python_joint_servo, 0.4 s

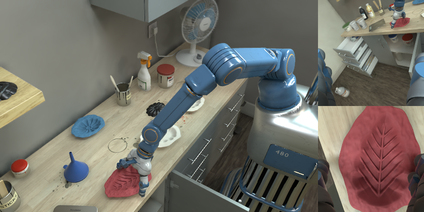R joints 12 58 -39 85 64 14 30, 531 -509 48, 36 -23 -90, -46 -89 4, 113, tips 0 -69 116, 15 67 118, -15 67 118. L joints 3 11 -18 146 92 60 -100, 376 95 331, 51 -83 -23, -82 -39 -42, 115, tips 0 72 116, 15 -71 117, -15 -71 117. Torso joints 203. Camera 1006 -164 912, -67 -34 -66, -46 89 1
right.servo_j([0.207, 1.007, -0.679, 1.479, 1.114, 0.251, 0.518])
right.gripper.move(0.113)
right.move_thumb(0.000, -0.069, 0.116)
right.move_index(0.015, 0.067, 0.118)
right.move_middle(-0.015, 0.067, 0.118)
left.servo_j([0.056, 0.186, -0.318, 2.552, 1.598, 1.047, -1.743])
left.gripper.move(0.115)
left.move_thumb(0.000, 0.072, 0.116)
left.move_index(0.015, -0.071, 0.117)
left.move_middle(-0.015, -0.071, 0.117)
torso.move(0.203)

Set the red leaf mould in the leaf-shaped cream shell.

right.servo_j([0.250, 1.034, -0.631, 1.454, 1.131, 0.221, 0.486])
right.gripper.move(0.114)
